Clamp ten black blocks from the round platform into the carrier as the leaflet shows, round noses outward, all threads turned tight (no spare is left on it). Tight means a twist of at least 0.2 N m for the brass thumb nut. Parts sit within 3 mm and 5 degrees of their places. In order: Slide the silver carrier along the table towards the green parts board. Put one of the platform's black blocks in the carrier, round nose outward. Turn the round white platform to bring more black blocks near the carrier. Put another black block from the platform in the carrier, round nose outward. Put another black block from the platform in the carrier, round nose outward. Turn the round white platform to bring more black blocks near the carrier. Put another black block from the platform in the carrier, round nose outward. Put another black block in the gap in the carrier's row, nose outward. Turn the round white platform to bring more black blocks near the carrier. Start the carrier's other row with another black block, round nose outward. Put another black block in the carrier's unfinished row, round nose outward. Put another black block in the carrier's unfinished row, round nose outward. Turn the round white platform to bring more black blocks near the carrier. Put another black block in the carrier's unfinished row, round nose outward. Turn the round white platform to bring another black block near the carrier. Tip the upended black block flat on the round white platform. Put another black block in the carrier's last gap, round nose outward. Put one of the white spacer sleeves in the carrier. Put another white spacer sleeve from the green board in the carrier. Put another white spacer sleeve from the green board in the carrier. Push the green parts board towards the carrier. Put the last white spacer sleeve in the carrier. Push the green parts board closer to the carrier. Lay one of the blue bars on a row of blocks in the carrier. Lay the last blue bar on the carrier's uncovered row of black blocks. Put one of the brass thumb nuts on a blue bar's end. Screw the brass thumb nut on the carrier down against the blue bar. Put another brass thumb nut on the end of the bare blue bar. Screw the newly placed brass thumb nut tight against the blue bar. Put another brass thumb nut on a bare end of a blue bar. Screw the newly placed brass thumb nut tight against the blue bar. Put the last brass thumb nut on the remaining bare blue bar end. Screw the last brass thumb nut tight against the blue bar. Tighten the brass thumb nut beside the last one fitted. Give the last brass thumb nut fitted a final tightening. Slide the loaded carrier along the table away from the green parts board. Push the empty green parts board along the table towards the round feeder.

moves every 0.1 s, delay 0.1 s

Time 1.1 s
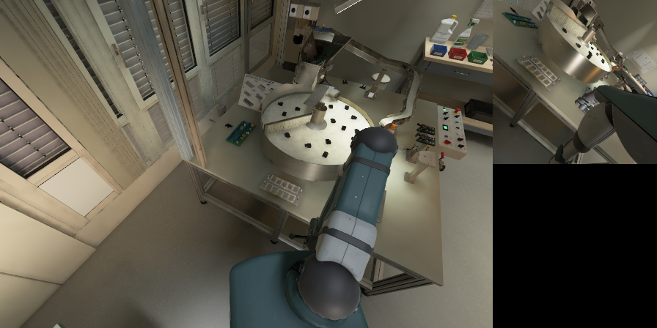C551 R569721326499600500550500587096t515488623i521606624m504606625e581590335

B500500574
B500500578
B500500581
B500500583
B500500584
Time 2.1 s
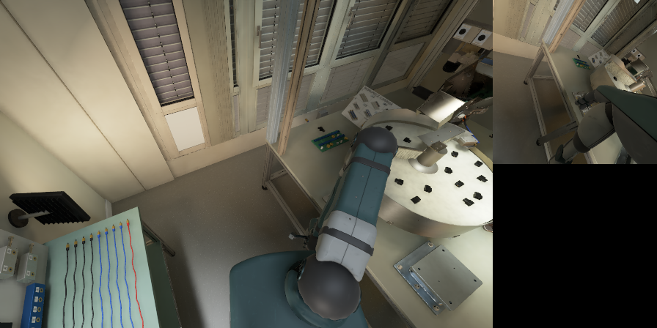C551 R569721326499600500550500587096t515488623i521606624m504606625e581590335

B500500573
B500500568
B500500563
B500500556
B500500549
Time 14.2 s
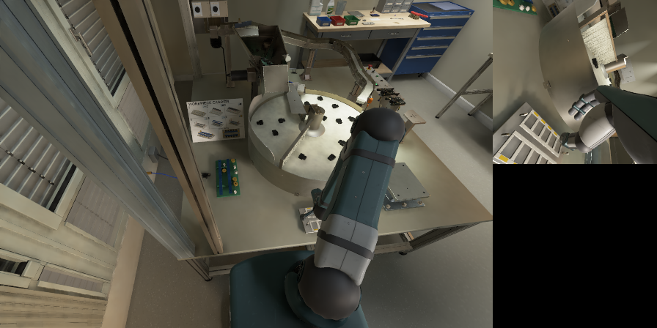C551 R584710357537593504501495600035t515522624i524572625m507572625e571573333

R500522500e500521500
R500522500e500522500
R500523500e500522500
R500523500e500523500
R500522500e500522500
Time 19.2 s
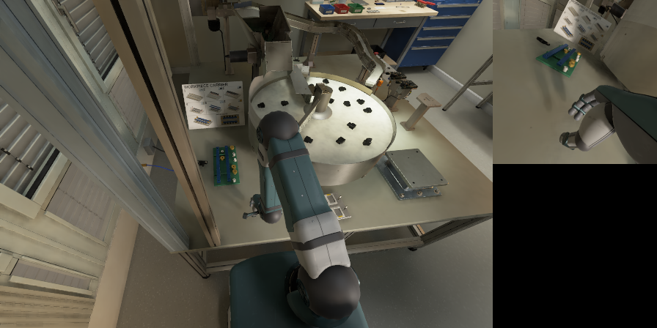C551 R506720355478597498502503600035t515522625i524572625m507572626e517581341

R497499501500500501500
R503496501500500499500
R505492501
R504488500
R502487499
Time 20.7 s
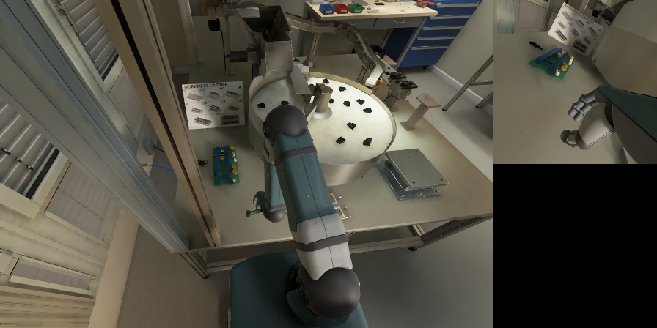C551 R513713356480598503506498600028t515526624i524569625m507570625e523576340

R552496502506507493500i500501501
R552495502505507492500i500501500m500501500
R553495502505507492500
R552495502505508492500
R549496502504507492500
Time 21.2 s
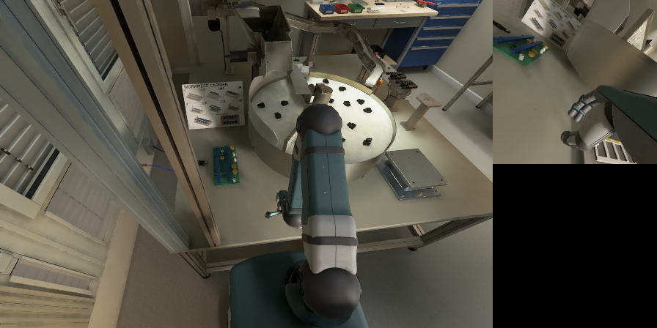C551 R540711357493599514517487598029t515525624i523569625m507569625e544577342

R539497501503505493500
R528498501502504495500
R516499500501502497500
hold
hold
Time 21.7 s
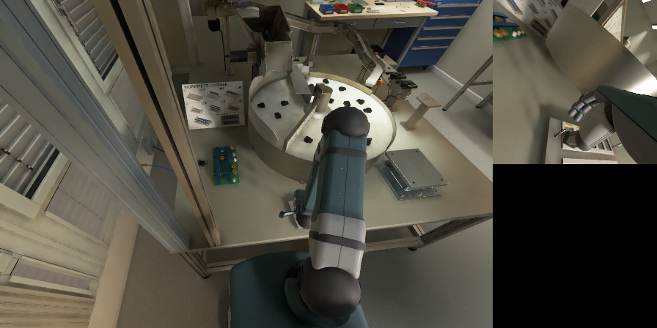C551 R558709358504598519524480595030t515525624i523569625m507569625e557577340

hold
R501508500
R501516500
R500520501
R500520500
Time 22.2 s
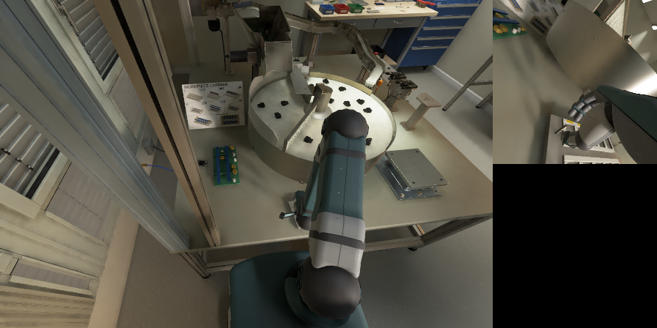C551 R558713358505598519524480595030t515525624i523569625m507569625e558581341

R500516500
R500512500
R500506500
hold
hold
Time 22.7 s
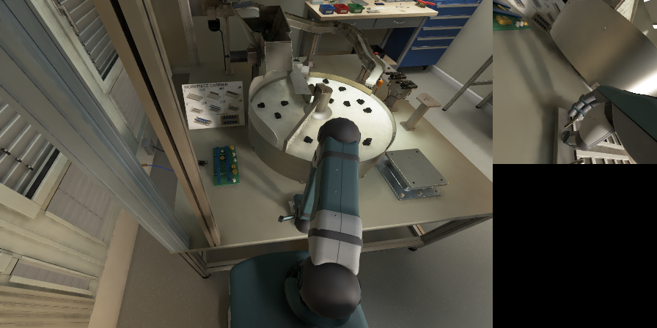C551 R558720358505598519524480595029t515525624i523569625m507569625e558589344

R501500501498500500500t501503500i500495500m500496500
R501499501496500501500
R500497501493500502500t500504500m500496500
R500496501490500502500i500495500m500496500
R500497502489500502500t500503500i500495500m500496500
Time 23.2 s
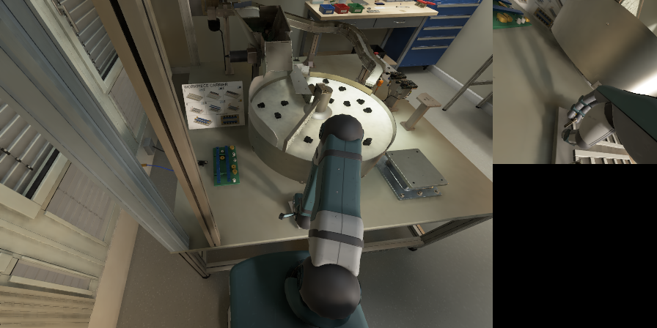C551 R558719358503599511524488596021t515529624i523565625m507565625e558585343

R500498502490500502500t500498500i500495500m500496500
R500498502494500502500i500495500m500496500
Ri500495500m500496500
Ri500495500m500496500
R500500500500500500500i500495500m500495501
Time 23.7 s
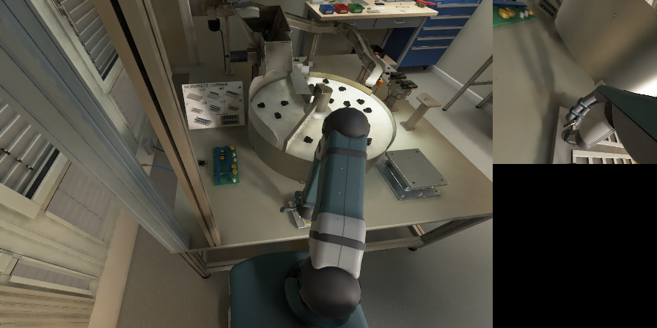C551 R558719359500600500524500597015t515527624i524557626m507559625e557578340

Ri500494500m500495501
Rm500495500
Rt500503500i500498499m500498499
Rt501511498i499495497m499496497
Rt502520495i497491496m499493496
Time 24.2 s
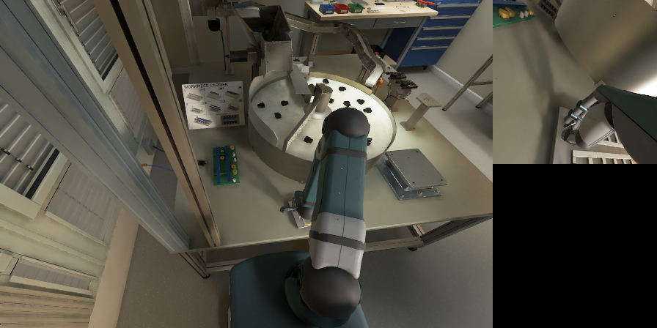C551 R558719359500600500524500597009t515528624i524552626m507553625e557578340

Rt503525491i496487495m499489494
R501500499
R501500500t502517493i497487495m499493497
R501500500
R500500501t502516494i497487495m500496499
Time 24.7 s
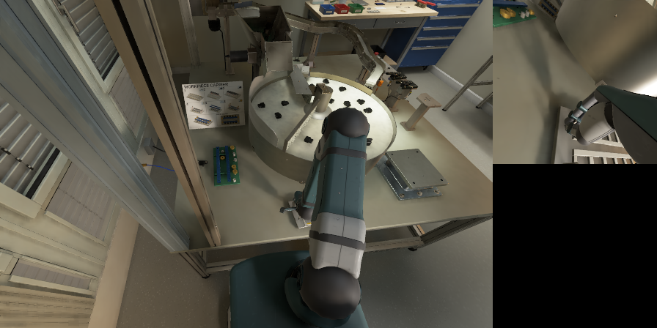C551 R558719358500600500524500597000t516542621i522546624m505543620e558578340

Rt502516494m500496499
hold
Rt502517493i498487494m499495498
hold
hold
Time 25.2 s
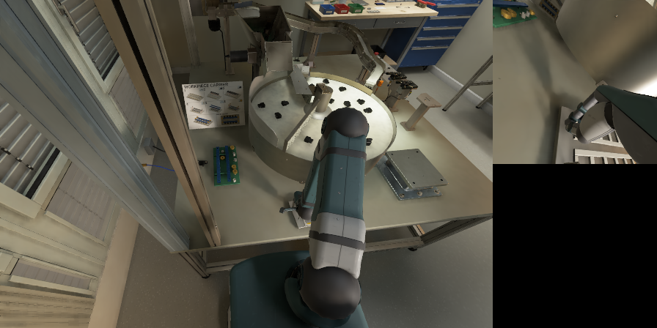C551 R558719358500600500524500597000t516542622i522547625m505542621e557579340

Rt502518492i496488494m499495497
Rt501519492m499494497
R498502501500499500500
R496503501500498500500i494490495
R492503500500497500500
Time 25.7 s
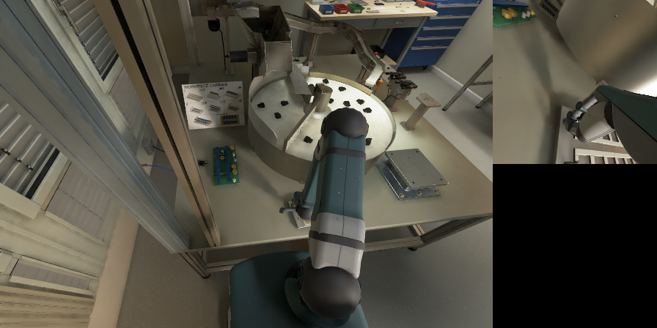C551 R557719358500600500523500597000t516543622i525546624m505540621e557579341

R486502498500496500500
R478501496500494500500
R472501494500493500500
R471502494500492500500
R471502494500491500500
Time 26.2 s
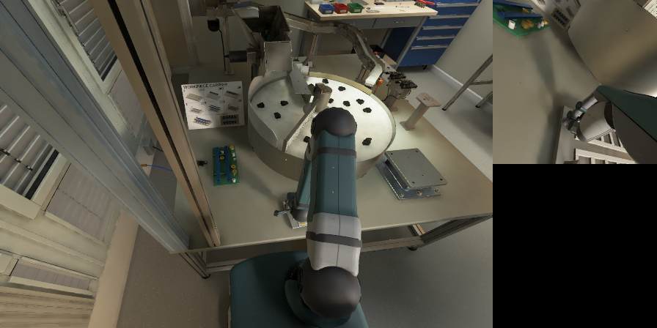C551 R548719357500600500515500599000t516544621i526546624m505542622e551580342

R470501495499491500500
R469501496499491500500
R469501497500491500500
R470501498500491500500
R470501499500491500500
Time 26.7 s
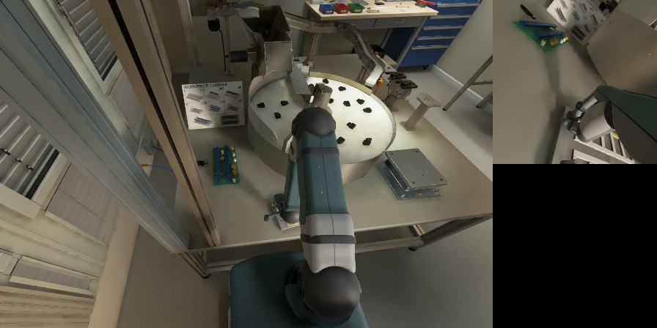C551 R534720355500600500499500600000t516544621i526546624m505541622e539580343

R470501500500491500500
R470500501500492500500
R470500503500492500500
R470500504500491500500
R470500504500491500500
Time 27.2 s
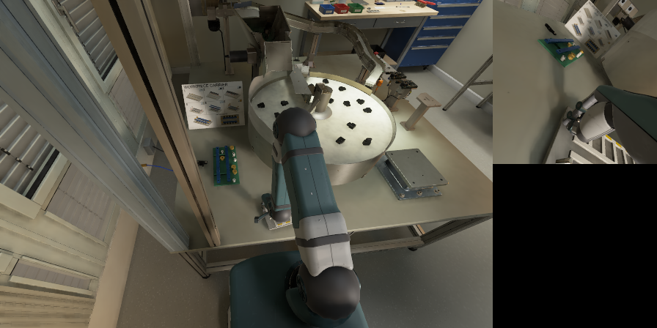C551 R521720356500600500485500599000t516544621i526546624m505540621e527580342

R470500505501492500500
R470500507501493500500
R470500508500493500500
R471500509500493500500
R471500510501493500500
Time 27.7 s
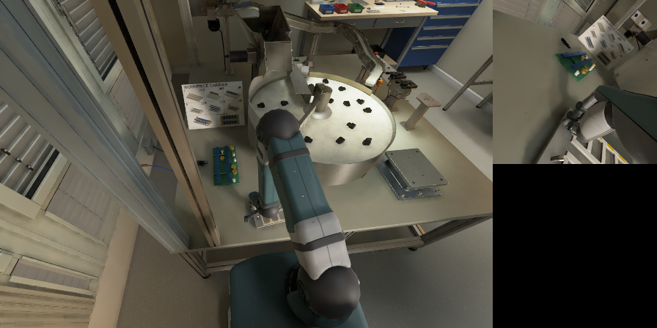C551 R507720359500600499472501596000t516544622i526546624m505539621e517579340

R472500511501494500500
R477500510500495500500
R483500509
R489500506501498500500
hold
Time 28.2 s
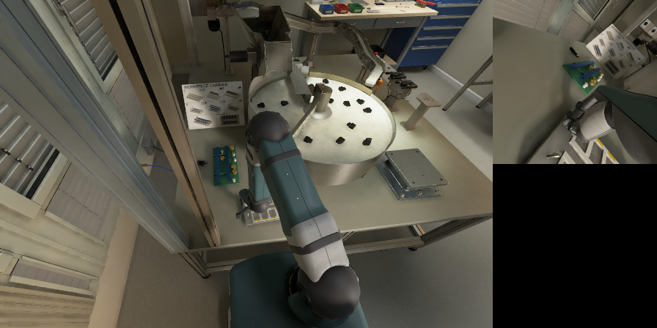C551 R497720362500600499465501594000t516544622i526546624m505539620e511579338

hold
hold
R492500502500498500500
R485500501500497500500
R482500501501496500500
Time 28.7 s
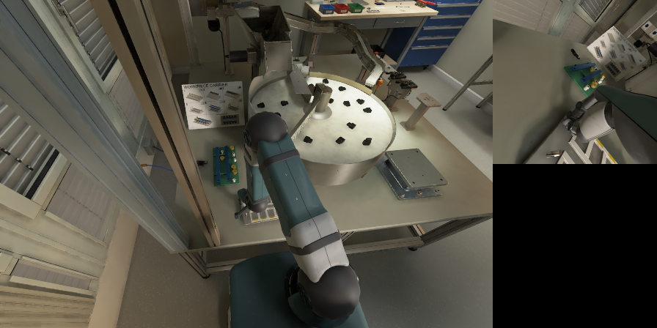C551 R495720362500600499463501593000t516544622i526546624m505539620e509579337

R483500501501496500500
R490500501
hold
hold
R498499501t501513494i495492496m500497498
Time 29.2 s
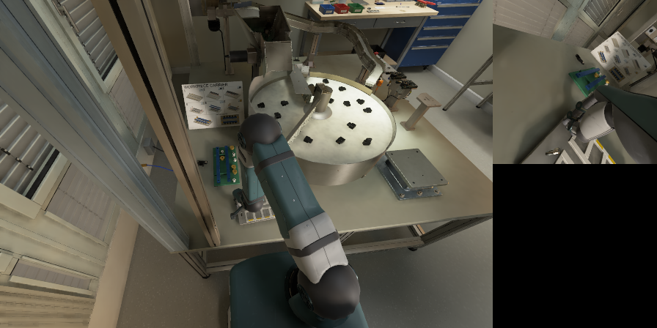C551 R490720362500600500459500591000t516544622i526546624m505539621e506579336

Rt500504498i498497499m500499499
R499498501t500499500i500501500m500501500
R499497501t500497500i500502500m500503500
R499491501t500495500i501504500m500506501
R499484501t499482502i502522502m499524504
R499479500t499483502i500521500m500532505
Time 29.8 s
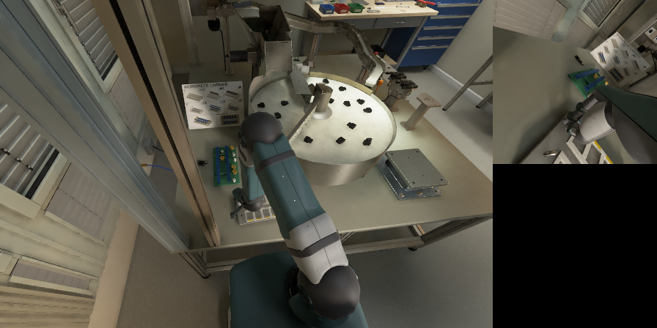C551 R490717363500600500459500591000t517541621i526548625m505541620e507577335

R500477501t499488502i498517499m501526504
R500480500t499495501m502515502
R501484500i498503500m501503501
R500491500m501499501
Rt500499500
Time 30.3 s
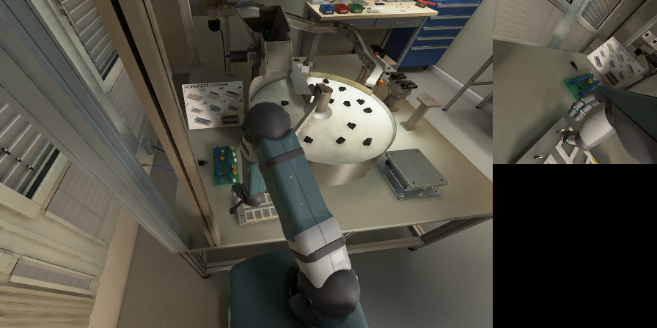C551 R490707363500600500459500591030t515525624i524569625m506571625e509568330

R500500500
hold
R502499500t500494500i500506500m500506500
R509493502500502500500t500482500i500518500m500518500
R519485503501505500500t500481500i500519500m500519500
R531476504501508501500
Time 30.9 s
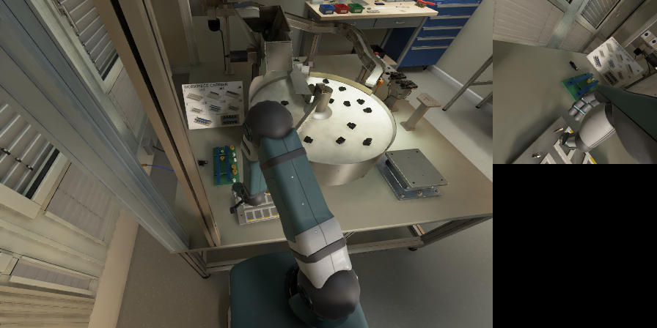C551 R492706363500600500460500592042t515519624i524575626m507576626e511566329

R539470506501510501500
R543468507501511500500
R544467507502512500500
R545467507502512500500
R546467507502512500500
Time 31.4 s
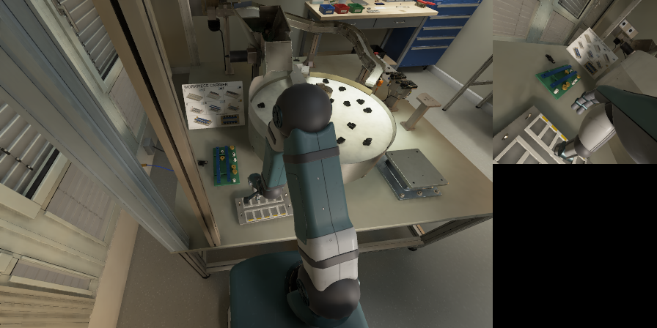C551 R510691366499600503477497597069t515505624i524589625m507589626e525552322

R545467507501512500500
R545467507501512499500
R546467507502512499500
R546467507502512499500
R547468508502512499500
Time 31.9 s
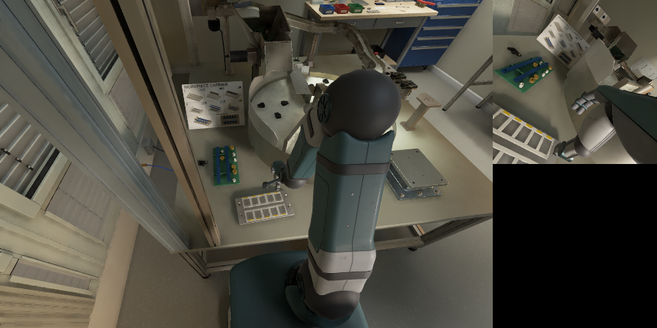C551 R533673369499600507499493600069t515505624i524589625m507589625e538540307

R548470511502512499500
R549474514502512499500
R549477517502511499500
R550481521502510499500
R550486524502510499500
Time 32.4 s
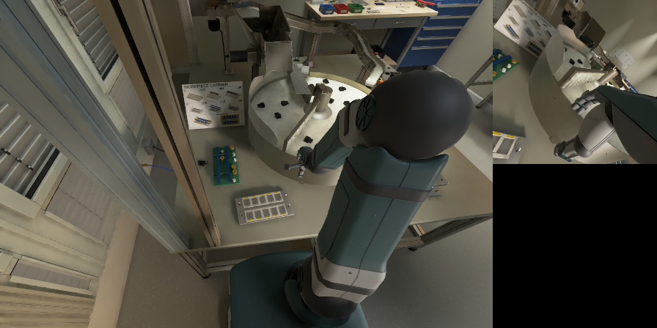C551 R557658375502599510520490597069t515505624i524589625m507589625e545535295

R549491527502509499500
R548495530502508499500
R547499532502507499500
R546503534503506498500
R544505535503505498500
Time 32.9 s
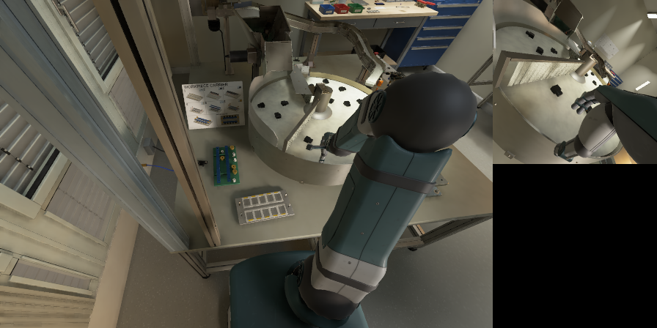C551 R581654390504599513535487593069t515505624i524589625m507589625e552538302

R543506535503505499500
R543506535503505499500
R543506535503504498500
R542506535502504498500
R539506533502503499500
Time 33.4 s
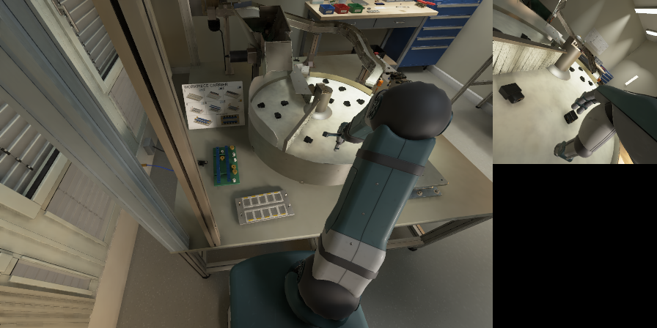C551 R604657408508598516543482588069t515505624i524589625m507589625e563549315

R531505527502503499500
R522503519502502499500
R512501510
R504501503501500499500
hold
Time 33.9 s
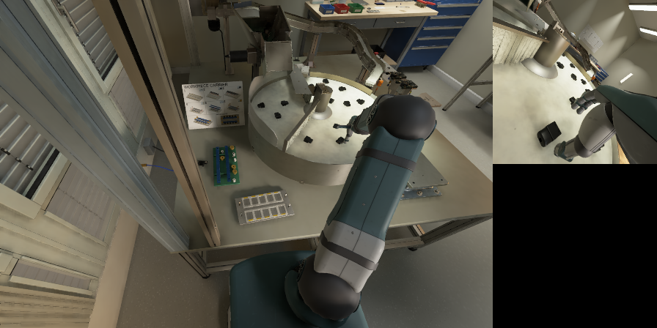C551 R618659420509598518547480586069t515505624i524589625m507589625e570559322

hold
R500506499
R499512499
R498514501
R495511504500499500500
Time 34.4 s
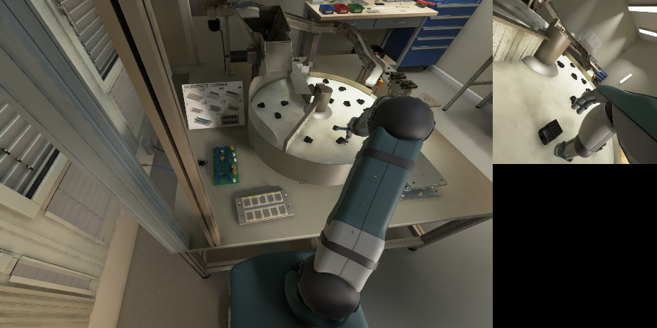C551 R618661420510598518547479586069t515505624i524589625m507589625e570560323

R490506506500498500500
R486502508500497500500
R485500510500497500500
R486499511500497500500
R488499513
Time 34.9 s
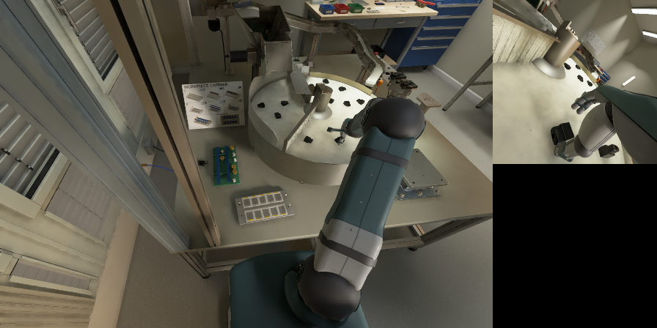C551 R613664423509598518543480588069t515505624i524589625m507589625e569563326

R490500515500498500500
R493500516500498500500
R495500517500498500500
R498500518
R501500518501499500500
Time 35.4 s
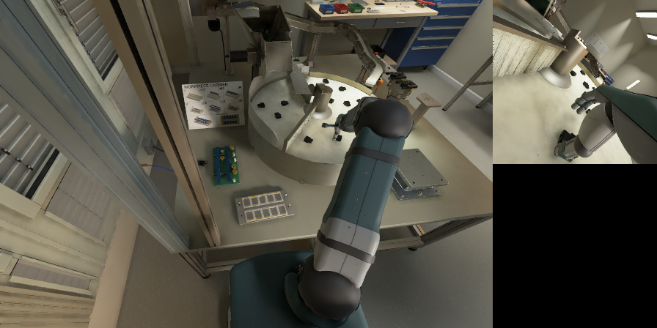C551 R609664431508598518540480589069t515505624i524589625m507589625e567566329

R504500517
R507500515
R510500514500501500500
R513500512
R514500510
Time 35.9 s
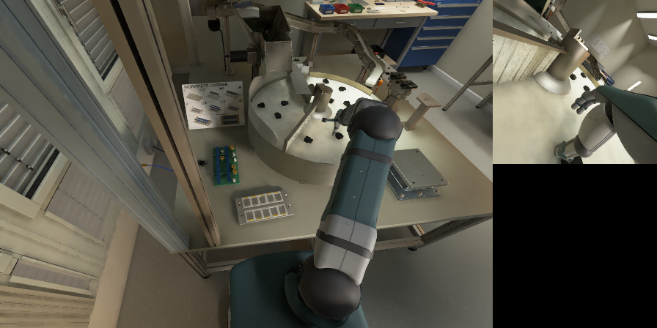C551 R612664440508598519540480590069t515505624i524589625m507589625e569573333

R513499507501501500500
R506495504
R499491501500500500500
R497487498498499499500
R499486495497498499500
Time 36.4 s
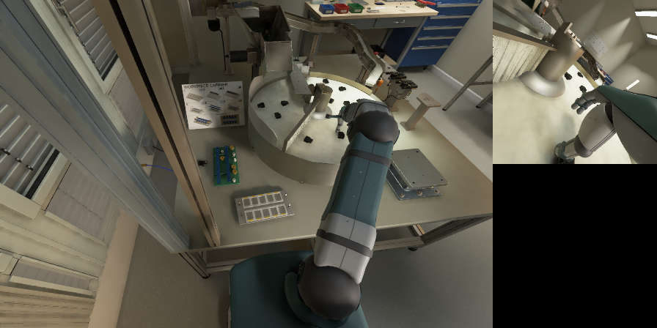C551 R616662443508598519541479589069t515505624i524589625m507589625e570576335

R500491488493496499500
R500496482489494498500
R499499478486493498500
R499500476485492498500
R499499480488493499500
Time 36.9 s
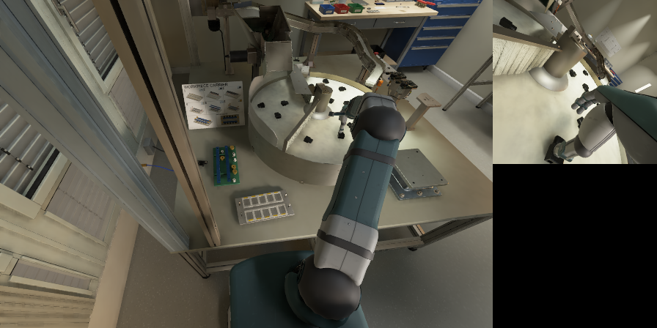C551 R615659435510599505533492594069t515505624i524589625m507589625e570571332

R500499486491495500500
R500500493
hold
hold
R501499500500500500500
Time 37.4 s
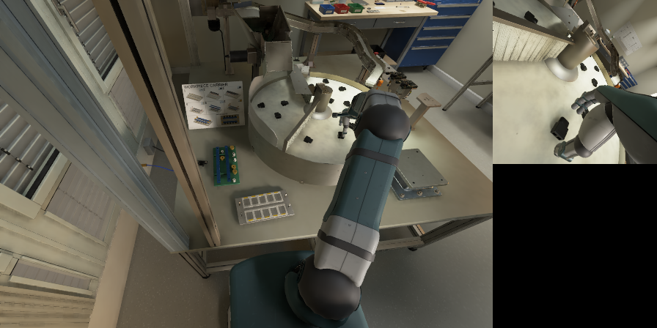C551 R615658429512599492526505597069t515505624i524589625m507589625e570570331

R501501500t500507500i500495500m500495500
R502508500
R504515501t500507500i500495500m500495500
R504518501t500505500i500495500m500495500
R502516500i500495500m500495500
R500509500t500503500i500498500m500498499
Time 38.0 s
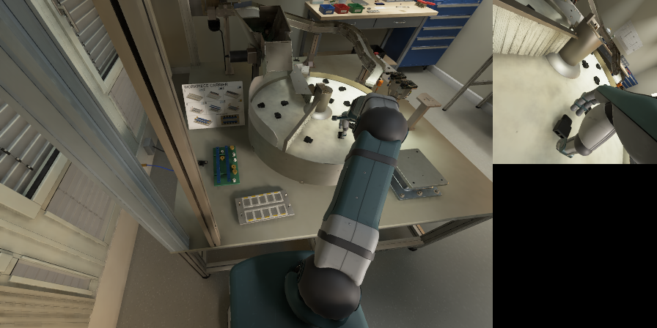C551 R616664429512599492526505596056t515512624i524583625m507583626e571573332

Rt501512499i499495500m500494499
Rt500504500i500497500m500497500
Rt500511499i500493499m500493499
Rt499502501i500495500m500495501
Rt500498500i500498500m500498500
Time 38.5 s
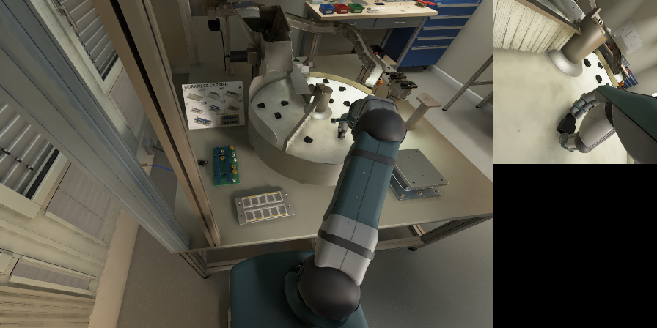C551 R616666429512599492526505596041t516520624i524577625m507577625e571574333

Rt500501500i500499500m500499500
Rt500506499i500497500m500498499
R500499500t501511498i500495499m500495499
R500492500
R500485500i499495499m500495499
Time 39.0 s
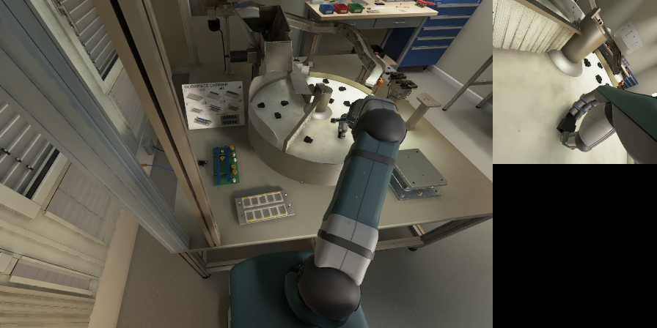C551 R616666429512599492526505596035t515524624i524573625m507573625e571574333

R500482499
R500484499
R500490500
hold
hold
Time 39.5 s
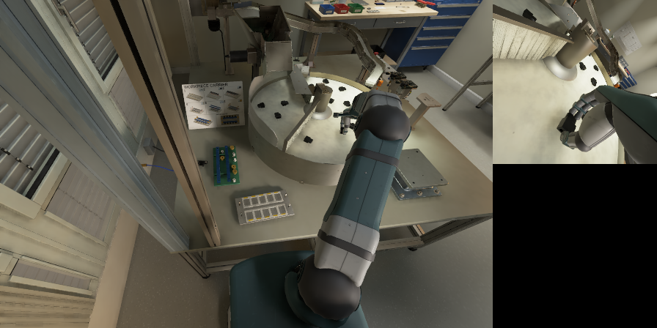C551 R616658429512599492526505596034t516524624i523573625m507573625e571570331

hold
R498497488500500500500
R496494476
R491491464501501500500
R486491457501501500500
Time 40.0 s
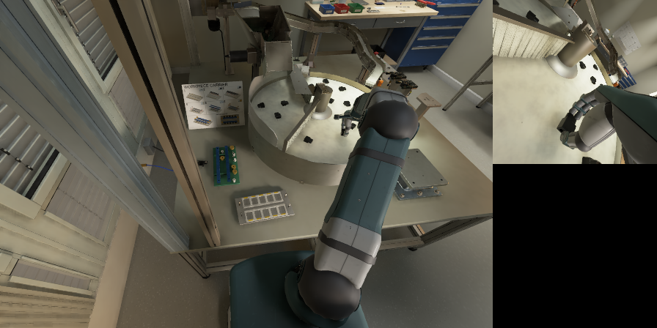C551 R615657422512599492526504596034t516524624i523573625m507573625e570566328

R478492455
R472494456500498499500
R466496459500497499500
R462497463500496500500
R459499466500495500500
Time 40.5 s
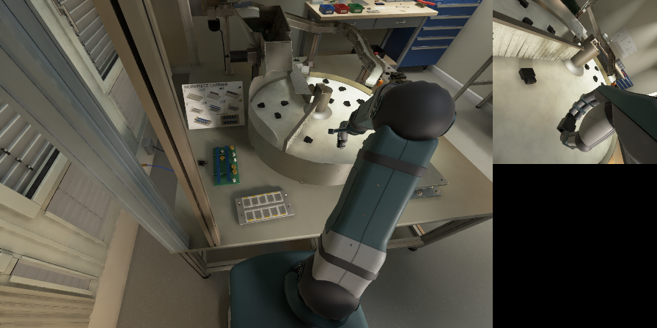C551 R601653400514599495524502597034t516524624i523573625m507573625e562547313

R457500468501494500500
R456501469501494500500
R455502470501493500500
R455507471500492500500
R456512473500492500500
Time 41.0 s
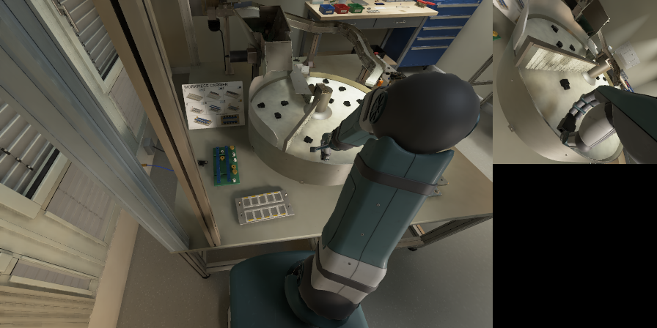C551 R579654383516599499513499599034t516524624i523573625m507573625e551537300

R457520476501492500500
R458527480501491500500
R461534485500491500500
R465540490500492500500
R470544495501493501500
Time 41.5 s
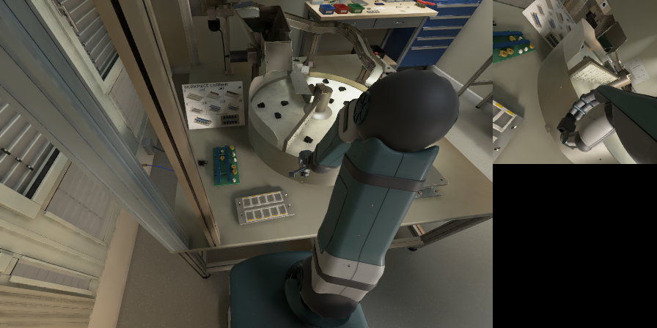C551 R558667373517599503498498600034t516524624i523573625m507573625e546537301

R474546499501494501500
R477549501500494500500t499508499i500495500m499495499
R479550502500495500500
R480549503501495500500
R481549503501496500500
